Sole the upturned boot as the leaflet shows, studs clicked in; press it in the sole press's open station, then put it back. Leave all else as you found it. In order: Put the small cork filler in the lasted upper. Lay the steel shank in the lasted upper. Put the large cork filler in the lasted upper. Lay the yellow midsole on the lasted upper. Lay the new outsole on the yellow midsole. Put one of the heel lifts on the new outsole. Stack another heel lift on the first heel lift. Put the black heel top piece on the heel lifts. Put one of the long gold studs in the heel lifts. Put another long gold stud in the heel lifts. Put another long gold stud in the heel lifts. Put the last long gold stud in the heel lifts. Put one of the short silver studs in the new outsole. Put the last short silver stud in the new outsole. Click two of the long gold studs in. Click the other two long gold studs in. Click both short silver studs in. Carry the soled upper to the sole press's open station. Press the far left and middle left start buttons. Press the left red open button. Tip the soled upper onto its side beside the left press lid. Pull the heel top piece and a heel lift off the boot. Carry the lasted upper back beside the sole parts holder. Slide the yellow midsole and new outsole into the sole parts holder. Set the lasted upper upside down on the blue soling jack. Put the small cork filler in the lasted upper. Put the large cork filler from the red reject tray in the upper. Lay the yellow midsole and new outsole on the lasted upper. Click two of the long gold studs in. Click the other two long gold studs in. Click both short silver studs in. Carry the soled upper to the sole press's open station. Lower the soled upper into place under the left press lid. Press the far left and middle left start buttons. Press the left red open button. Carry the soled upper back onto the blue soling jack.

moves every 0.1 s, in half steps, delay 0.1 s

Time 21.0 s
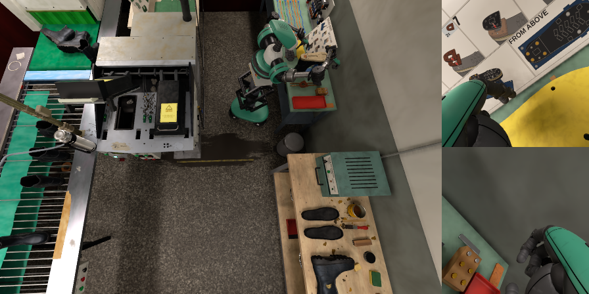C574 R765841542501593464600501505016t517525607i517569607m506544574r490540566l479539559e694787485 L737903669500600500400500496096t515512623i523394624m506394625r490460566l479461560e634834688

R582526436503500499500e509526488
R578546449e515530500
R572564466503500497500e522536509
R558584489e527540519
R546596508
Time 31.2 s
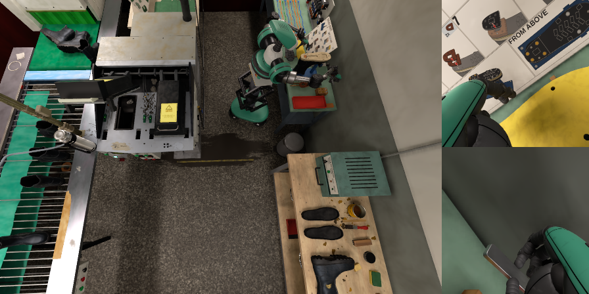C574 R794882542510596475595499530006t518531607i518560608m507544567r490541560l478540554e706815489 L737903668500600500400500496096t515512623i523394624m506394625r490460566l479461560e634834688

R475404497498460499500t500504498i501494497m500501498r500501498l500501499
R471410503496460499500l500501498
R466416510496460499500m500500498r500501498e478472470 Le500498500
R457426522497460501500
R451432532499460502500
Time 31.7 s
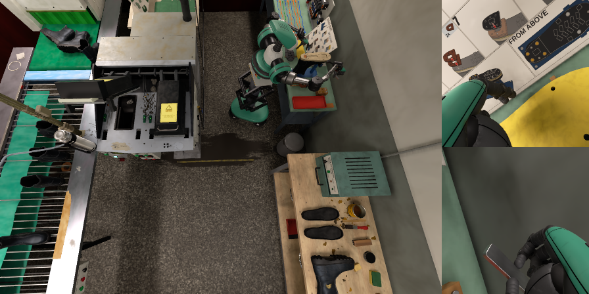C574 R787858542520595477578499562006t518531607i518560608m507545565r490542558l478541553e699808477 L737903668500600500400500496096t515512623i523394624m506394625r490460566l479461560e634834688

R442444544499460502500
R436452554500460500500
R428464566500460500500t499503498
R423472575500462500500e497486503
R419478580499462502500t499504498e500482511
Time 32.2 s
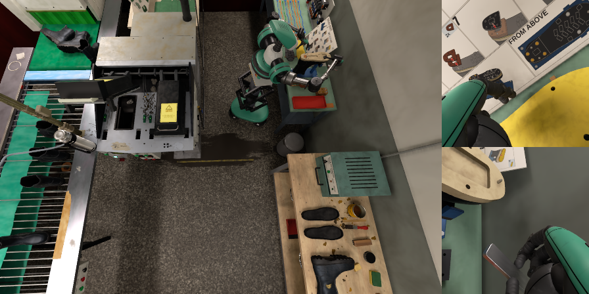C574 R772845554528595484551499586006t518531607i518560608m507544565r490542558l478541552e696805473 L737903668500600500400500496096t515512623i523394624m506394625r490460566l479461560e634833688

R418480582499462502500
R418480582502462501500
R419486580502464501500
R423492575499468502500
R427502570499470502500t500503498i501495497e512490530
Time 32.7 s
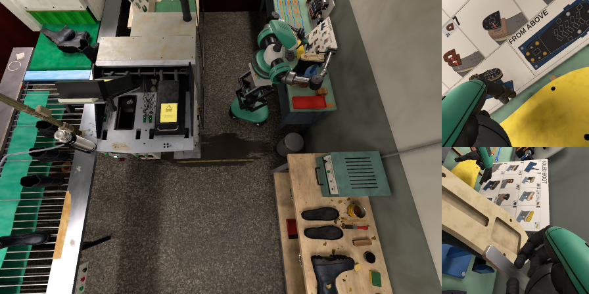C574 R751840575531595494520500598006t518531607i518560608m507544565r490542558l478541552e697802477 L737903669500600500400500496096t515512623i523394624m506394625r490460566l479461560e634834688

R428516566499472502500t500502499i501496498m500500501r500500501l501500501
R435524560502476501500m500500502r500499502
R451536543502482501500l501499502
R471540523502490501500m500500502
R488528508
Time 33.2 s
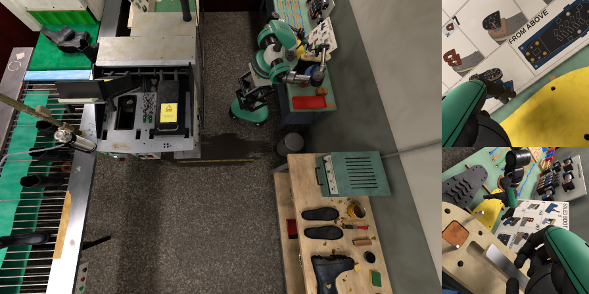C574 R734844591531595500498500600006t518531607i518560608m507544566r490541559l479541554e701802485 L737903669500600500400500496096t515512623i523394624m506394625r490460566l479461560e634834688

R497512503
hold
hold
R504506501
R506512502499500502500
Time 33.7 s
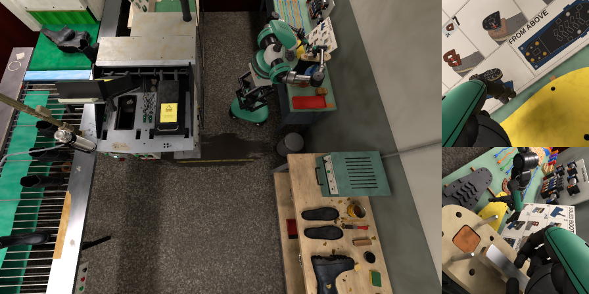C574 R733848592531595501496500600006t518531607i518560608m507544567r490541560l479540554e701803485 L737903668500600500400500496096t515512623i523394624m506394625r490460566l479461560e634834688

R505516504
R503514503
R502512501
R500510500t500501499i500497498r500500501
Ri500499500r500500501
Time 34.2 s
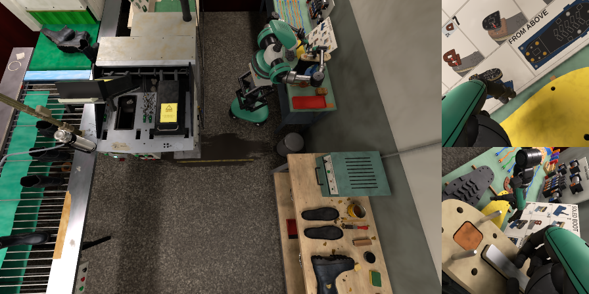C574 R734852593530595501496500600006t518531607i518560608m507544567r490541560l479540554e702805486 L737903669500600500400500496096t515512623i523394624m506394625r490460566l479461560e634834688

Rt500499500i500501500r500500499
Rt500498500i500501500r500500499
Rt500497500i500502500
Ri500503501
Rt500494500i499508501m500500501r500500501l500500501
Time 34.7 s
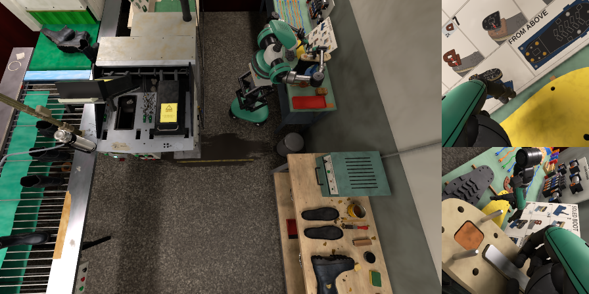C574 R734852593530595501496500600007t518530607i518560607m507544567r490541560l479540554e702805486 L737903668500600500400500496096t515512623i523394624m506394625r490460566l479461560e634834688

Rt500495501i499509501m500499504r500500502l500500502
Rt499495500i498508501m500499505
Rt499499500i498506501m500500505r500500502l500500502
Rt500502500i499502501r500499505l500499504
Rt500503499i500498500r500499503l500499503
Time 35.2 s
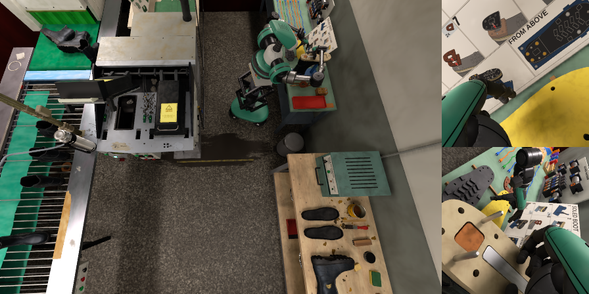C574 R734852593530595501496500600017t517524607i517568607m507543572r490541562l479540556e702805486 L737903668500600500400500496096t515512623i523394624m506394625r490460566l479461560e634834688

Rt500504498i500496499m500500497r500500499l500500499
Rt500503499l501500497
Ri500497500m500500497r500500497l501501497
R501498498t500499501i499502501m500500503r500500502l500500502
R501478498i499503502r500499503l500500502e497486503
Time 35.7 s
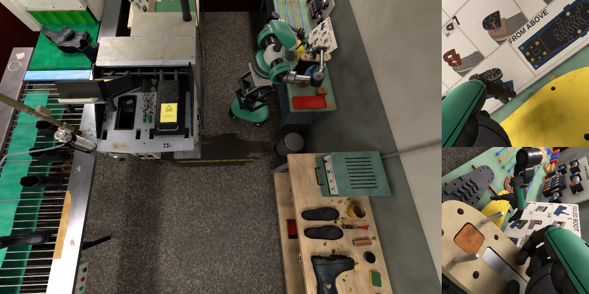C574 R734852593530595501496500600011t517528605i518565606m507544570r491541562l479539556e702805486 L737903669500600500400500496096t515512623i523394624m506394625r490460566l479461560e634834688

R500456500r500500502e493476502
R500442500i500501501r500500502l500500501
R498450499
R500466500
Ri500499499
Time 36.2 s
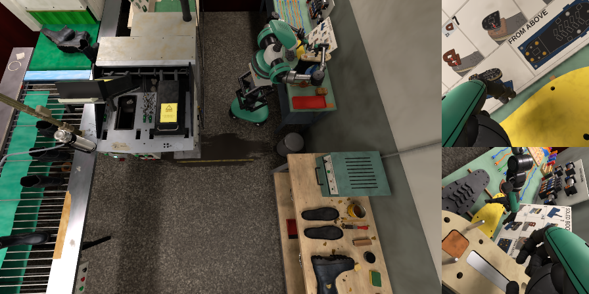C574 R734843593530595501496500600014t517527606i517568608m507544574r491540566l479539559e701801486 L737903668500600500400500496096t515512623i523394624m506394625r490460566l479461560e634834688

hold
hold
hold
L501498498500502500500 B501498503
L502500494 B503496506
L506500491500504500500 B504493510
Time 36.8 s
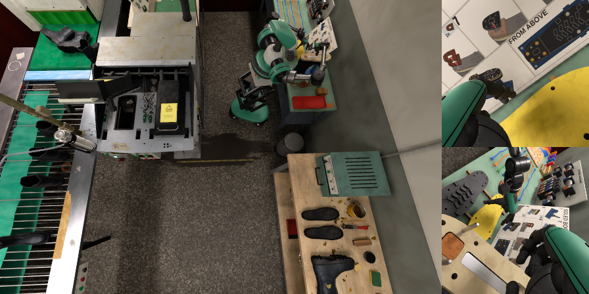C574 R734841593530595501496500600013t517527606i517567607m507544574r491540566l479539559e701801487 L737903669500600500400500496096t515512623i523394624m506394625r490460566l479461560e634834688

L506500490500506500500 B506492512
L506498490500506500500 B507490515
L505498487500506500500 B508489517
L505500487500506500500 B508488519
L506500485500508500500 B508487520
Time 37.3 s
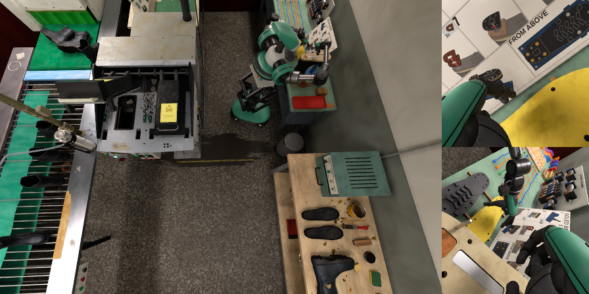C574 R736841595530595503491500600013t517527606i517567607m507544574r491540566l479539559e709801487 L737903668500600500400500496096t515512623i523394624m506394625r490460566l479461560e633834684

L508500486500508500500 B509486520
L508500486500508500500 B509486520
L506498485500508500500 B509487519
L505500487500508500500 B508488518
L504500489500506500500 B507489517
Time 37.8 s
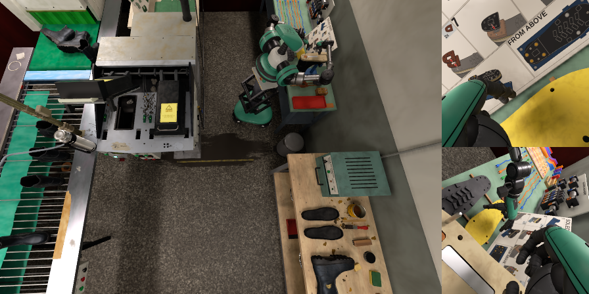C574 R740841598530595505484500599013t517527606i517567607m507544574r491540566l479539559e720801489 L738903668500600500400500496096t515512623i523394624m506394625r490460566l479461560e632834680

L504500491500506500500 B506491515
L503498493 B505492512
L502498494500504500500 B504494509
B503496506
hold
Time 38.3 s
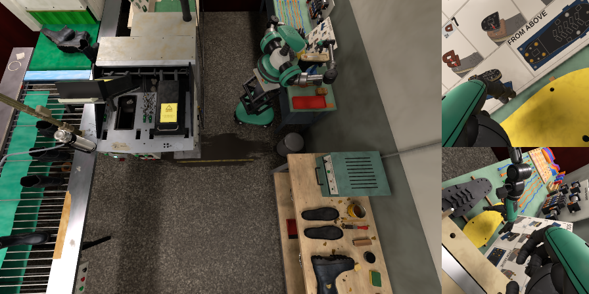C574 R742841601530595506479500598013t517527606i517567607m507544574r491540566l479539559e727801490 L737903668500600500400500496096t515512623i523394624m506394625r490460566l479461560e632835676

hold
hold
hold
hold
hold
Rt500499502i500501503m500500501
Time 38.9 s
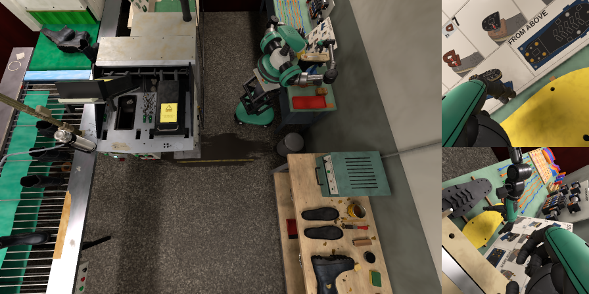C574 R742841601530595506479500598013t517527606i517567607m507544574r491540566l479539559e728801491 L737903668500600500400500496096t515512623i523394624m506394625r490460566l479461560e632835676

Rt501494509i500509511m499501510
Rt502482516i501523517m498513534
Rt499472516i502533513m499543548
Rt499470508i505527505m501557538
Ri506514499m502549516
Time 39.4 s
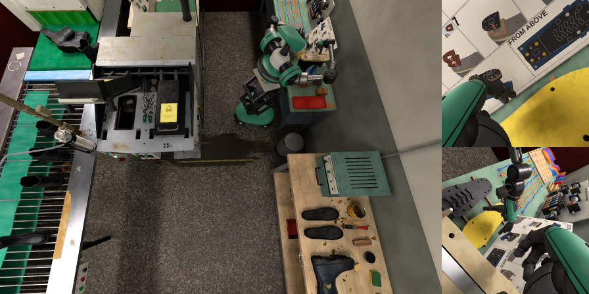C574 R742841601530595506479500598049t518510622i518591625m505556609r491540566l479539559e728801491 L737903668500600500400500496096t515512623i523394624m506394625r490460566l479461560e632835676

Rt498490499m501521503
Rm500509499
Rt499497499
hold
R502500484t500506501i500496500m500495500
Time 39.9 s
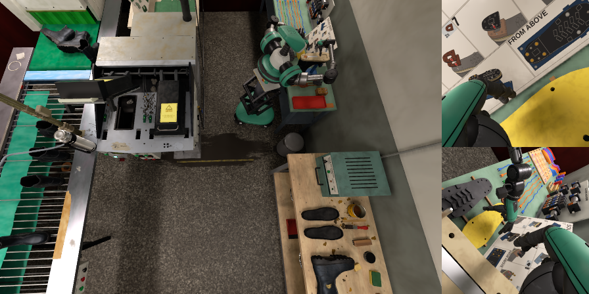C574 R742841601530595506479500598096t515489623i523603625m506605626r491540566l479539559e728801491 L737903668500600500400500496096t515512623i523394624m506394625r490460566l479461560e632835676

R508500458499500502500t500512501i500490500m500488500
R515498429t500516501m500488500
R522498406500502504500t500512500i501495498m500488500
R525502394t499505500i501494499m500495500e473524412
R528506393498502506500t499504500i500496500m500495500e467520416
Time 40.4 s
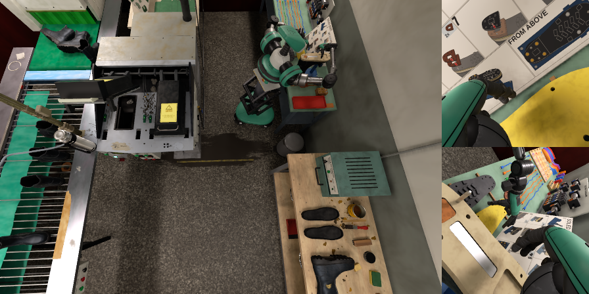C574 R745841588529596506480500598073t516504624i523592626m506593625r491540566l479539559e726804479 L737903668500600500400500496096t515512623i523394624m506394625r490460566l479461560e632835676

R529510395498502506500t500503500i500499500m500499500
R532518397498502506500t500507500i500499500m500498500r499500499l500500499
R535528400499502504500t500501500i500498500m500498500r499500500l500500501
R540534404499502504500t500502500l501500500
R543542407498504506500t500498500i500498500m500498500
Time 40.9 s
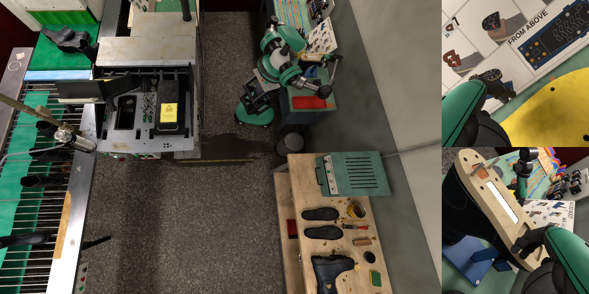C574 R753845561525597505481500598063t515510624i524588625m506588625r490540566l478539559e717812459 L737903668500600500400500496096t515512623i523394624m506394625r490460566l479461560e632835676

R545548413
R548554418499502504500
R549558420499502504500e479514477
R550560423498502506500
R550560423499502504500
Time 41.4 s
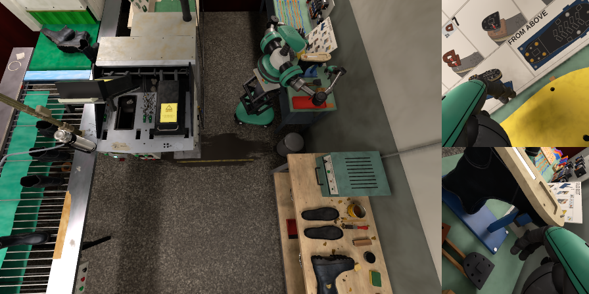C574 R765858539521598504483500599063t515508624i524586625m506586625r490540566l479539559e709819449 L737903668500600500400500496096t515512623i523394624m506394625r490460566l479461560e632835676

R548562422499502504500
R548562422499502504500
R550562423499502504500
R550562423499502504500
R549560425499502504500
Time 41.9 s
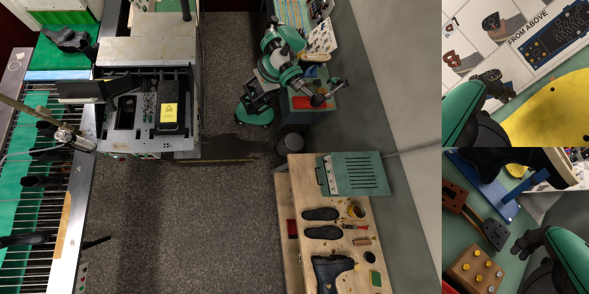C574 R778874519517598503485500599063t515508624i524586625m506586625r490540566l479539559e708823447 L737903668500600500400500496096t515512623i523394624m506394625r490460566l479461560e632835676

R549560425499502504500
R550562423499502504500
R550562423499502504500e529510531
R545560430499502504500
R539558440
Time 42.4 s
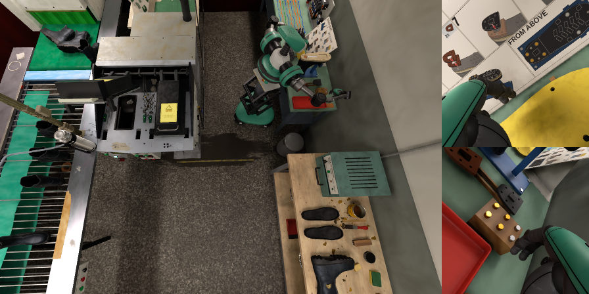C574 R791890500513599503487499599063t515508624i524586625m506586625r490540566l479539559e713827453 L737903668500600500400500496096t515512623i523394624m506394625r490460566l479461560e632835676

R525560458497502501500
R514554475
R506540490
R501520498
R500504500
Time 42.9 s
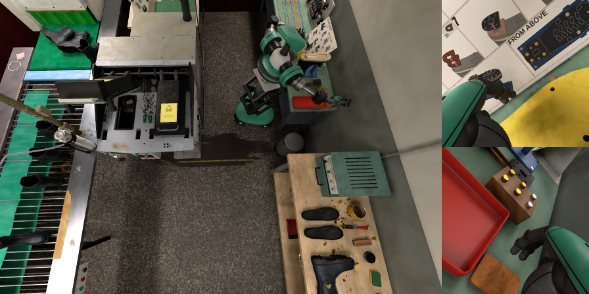C574 R798904491512599502488500599063t515508624i524586625m506586625r490540566l479539559e719832461 L737903668500600500400500496096t515512623i523394624m506394625r490460566l479461560e632835676

hold
hold
hold
R503514499500504500500
R503530499502506501500
R502536501502506501500
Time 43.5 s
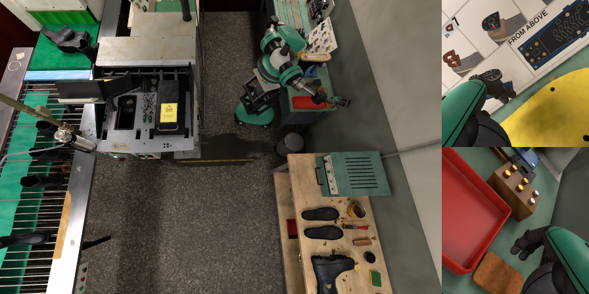C574 R798907490512599501489500599063t515508624i524586625m506586625r490540566l479539559e719833461 L737903668500600500400500496096t515512623i523394624m506394625r490460566l479461560e632835676

R502530501
R500518500
hold
Rt500505500i500494500m500494500
Rt500511500i500489500m500489500
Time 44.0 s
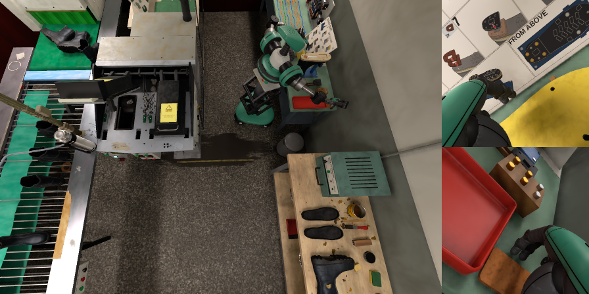C574 R798911491512599503491498600062t515508624i523585625m506586625r490540566l479539559e720836463 L737903668500600500400500496096t515512623i523394624m506394625r490460566l479461560e632835676

Rt500512500i500487500m500488500
Rt501511500i500488500m500488500
R500508496t501498500i500488500m500497500
Rt501500500i500499500
Rt500506499i500499499m500498498r500500499
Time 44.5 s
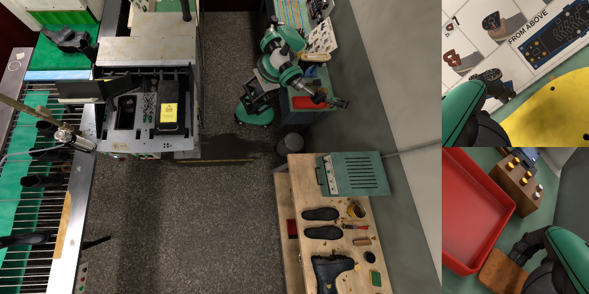C574 R798911491512599503491498600047t515513625i524576626m506575626r490540566l479539559e720836463 L737903668500600500400500496096t515512623i523394624m506394625r490460566l479461560e632835676

Rt500513498i500498499m500496498r500500497l500500497
Rt501514498i500496499m500495498
Rt501512499i499494500m500494499r500500497
Ri499493500m500493499r500500497l501501498
Rl501501498
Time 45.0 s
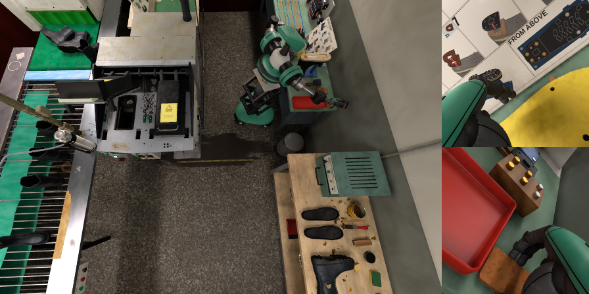C574 R798911491512599503491498600045t515516624i524577625m506576625r490540563l479539556e720836463 L737903668500600500400500496096t515512623i523394624m506394625r490460566l479461560e632835676

Rr500500497l501501498
Ri500494499r500501497l500500498
hold
R501502498r500501497l500500498
R499490497
R500470500
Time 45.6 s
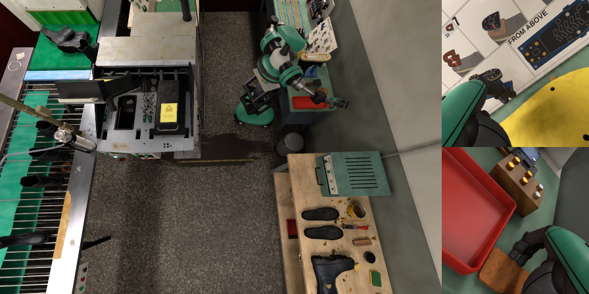C574 R798911491512599503491499600045t515516624i524577625m506575625r490541558l478540553e720836463 L737903668500600500400500496096t515512623i523394624m506394625r490460566l479461560e632835676

R498450506t500509499r500501499l500501499
R492434520t500505499i500495500m500495499r500502499e484462474
R484422539t500505499i500495500m500495499
R483430543t500500501i500499501m500498501r500498510l501498508
R490462526t500500502i500498501m500498502
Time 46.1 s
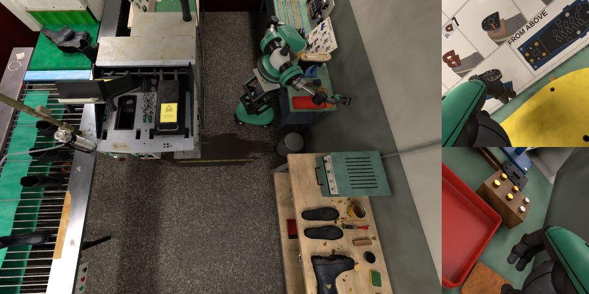C574 R797898495512599502491499600024t515528623i523568625m506566624r490543556l478542551e717829457 L737903668500600500400500496096t515512623i523394624m506394625r490460566l479461560e632835676

Ri500497500
Rt500501500i500499500m500499500r500500502
R501502496500500500500t500502499i500499500
R503512486t500495500i500506501m500507500
R505522476t500485501i500514501m500516501
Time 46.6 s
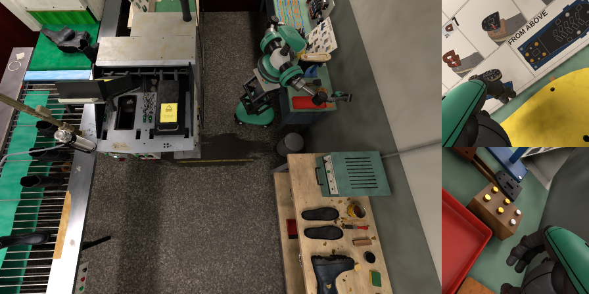C574 R795893498512599502491499600021t515529624i523566625m506564625r490540566l479539559e716827456 L737903668500600500400500496096t515512623i523394624m506394625r490460566l479461560e632835676

R507530471t500480500i500518500m500520500
R508530473500502500500t500484500
R508532480i500507499
R505534487
R500536494
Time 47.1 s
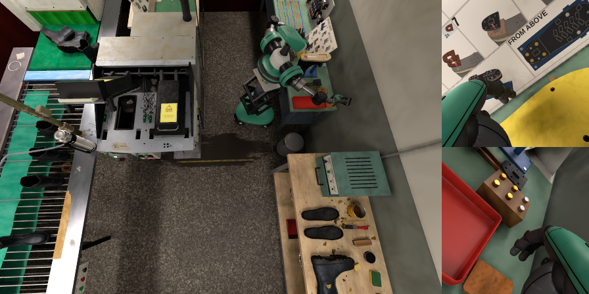C574 R797900492512599502492499600061t515509625i523585626m506585625r490540566l479539559e717831458 L737903668500600500400500496096t515512623i523394624m506394625r490460566l479461560e632835676

R499532497
R500518500
hold
hold
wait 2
R498516493
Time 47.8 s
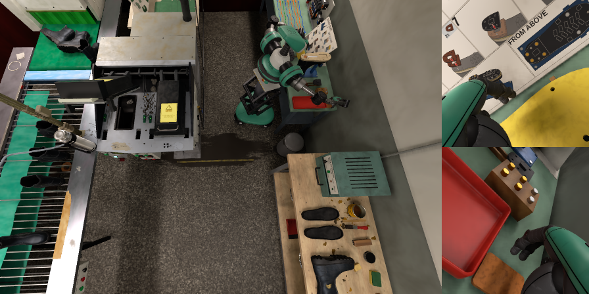C574 R798907491512599502492499600063t515507625i524586625m506586625r490540566l479539559e718833460 L737903668500600500400500496096t515512623i523394624m506394625r490460566l479461560e632835676

R498532488498500499500t500502500i500497500m500497500
R497528492t500508500i500491500m500492500
Rt500511500i500488500m500488500
Rt500511500i500488500m500488500
Rt500510500i500488500m500488500
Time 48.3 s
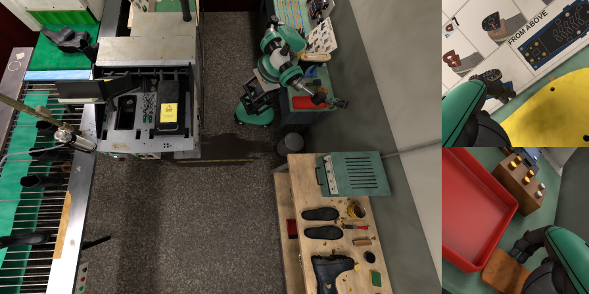C574 R797911490512599501492500600050t515514625i524579625m506579625r490540566l479539559e719835461 L737903668500600500400500496096t515512623i523394624m506394625r490460566l479461560e632835676

Rt500501500i500500499m500500499
Rt501507499i500499500m500500499r500500498l500500499
Rr500500497l500500497
Rt501509499i500497500m500496500r500500497
Ri499495499m500495499r500500497
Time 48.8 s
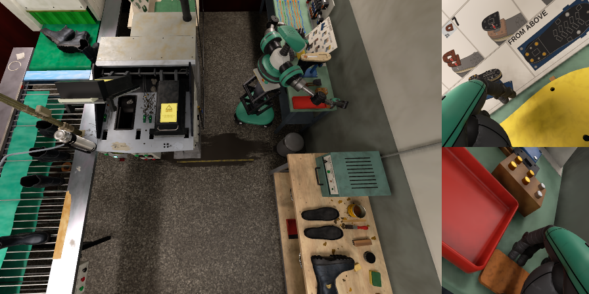C574 R797911489512599501492500600045t515516625i524576626m506576625r490540564l479539558e719835461 L737903668500600500400500496096t515512623i523394624m506394625r490460566l479461560e632835676

R500504500r500501498l500501498
hold
hold
R501490498t501509499r500501499
R500474500
R500452500
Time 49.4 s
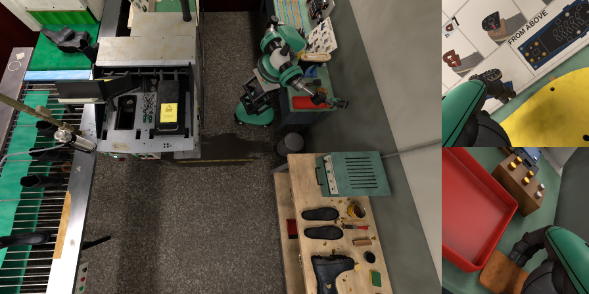C574 R797910489512599501492500600038t516520624i523574625m506572625r490541561l479540555e719835460 L737903668500600500400500496096t515512623i523394624m506394625r490460566l479461560e632835676

R500432500t500505499i500496500m500496500r499500499l500500499e490466483
R499410502t499505499i500496500m500496500r499500498
R499416502502502501500t499501501i501498501m500498501r500499506l500499505
R500452500t499500501i501497501m500497501r500499506
R500486500500500500500t500501501i501497501m500497501
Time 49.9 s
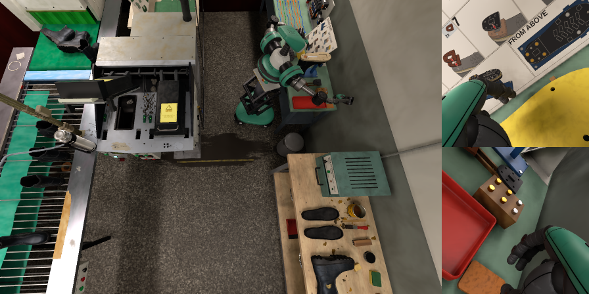C574 R797892489513599501493500600027t515527624i524569625m506568625r490540563l478540557e716828456 L737903668500600500400500496096t515512623i523394624m506394625r490460566l479461560e632835676

Rt500501500i500499500m500499500
Rt500506499i499496499m500497499r500500499l501500499
Rt500501500i500498499m500499500r500500501l501500500
Rt500498501i500502501m500497499
Rt499486503i499514503m499489491r500500501
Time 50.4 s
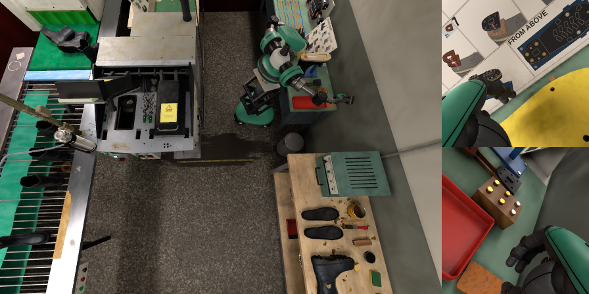C574 R797891489513599501493500600020t515530624i524564625m506564625r490540566l479539559e715827455 L737903668500600500400500496096t515512623i523394624m506394625r490460566l479461560e632835676

Rt500475502i498529502m499479473
Rt500470500i495531499m500483463
Rt501472497i494523497m501490465
Rt500481496i494514496m501499477
Rm501500488
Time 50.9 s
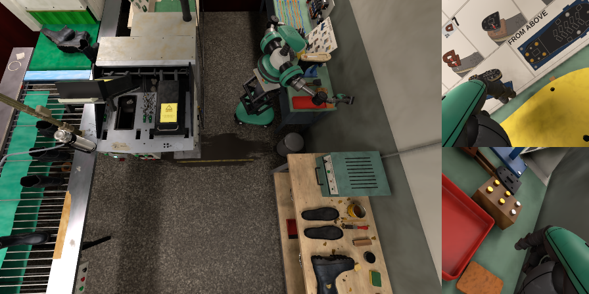C574 R797891489513599501493500600063t515494625i518601626m506543583r490540566l479539560e715827455 L737903668500600500400500496096t515512623i523394624m506394625r490460566l479461560e632835676

Rt500496499
Rt500502500i499499500
R500506500t500511502i499494501
R500516500t500513502i500489501
R501526498t500513501i500491500
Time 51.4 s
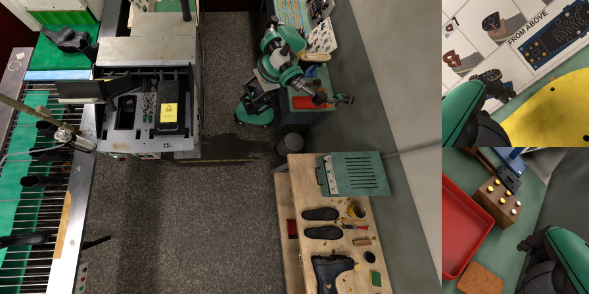C574 R797892489513599501493500600062t515493624i515597626m507543575r490540566l479539560e716827456 L737903668500600500400500496096t515512623i523394624m506394625r490460566l479461560e632835676

R503528499
R503528499501500498500i500493490
R503528499t500500497i500497495
R501528498t500502496i500497492
R501528498t500504493i500499496
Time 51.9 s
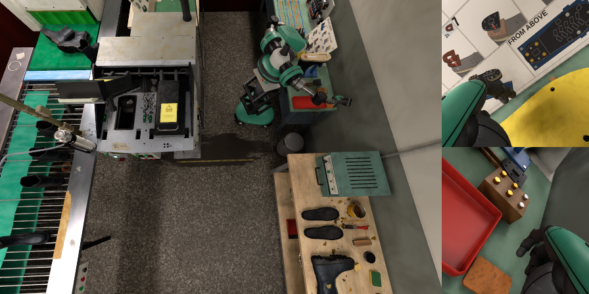C574 R798900489513599501493500600045t515504624i515586620m507543575r490540566l479539560e717830457 L737903668500600500400500496096t515512623i523394624m506394625r490460566l479461560e632835676

R503528499t500504493
R503528499t500503493
R503528499499500497500t500503500i500497499m500500499r500500499
R503526499t500501498i500500499
R501520498i500501500
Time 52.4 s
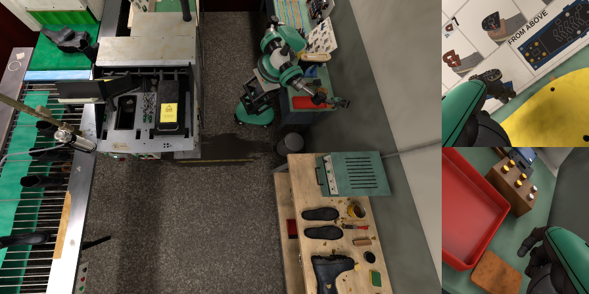C574 R799907489514599501493500600038t516510617i515582616m507543574r490540566l479539560e718833460 L737903668500600500400500496096t515512623i523394624m506394625r490460566l479461560e632835676

Rt499500498
hold
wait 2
R500502500t500500499i499499499
R500508500t500502500i500497500
R500516500502498501500t500505500i500494500m500500498r500500498l500500498
